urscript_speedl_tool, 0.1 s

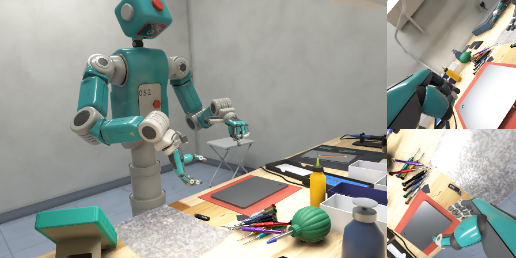R 3 232 721, 86 36 35, -29 93 -24, 44, tips 10 4 82, 14 58 83, 2 58 82, -8 58 81, -18 58 72. L 125 207 885, 9 93 -37, -44 37 82, 0, tips 14 -29 53, 11 -31 82, 4 -29 49, -7 -26 44, -15 -25 39. Camera 343, -1 17 99, 100 7 0

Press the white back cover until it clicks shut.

halt
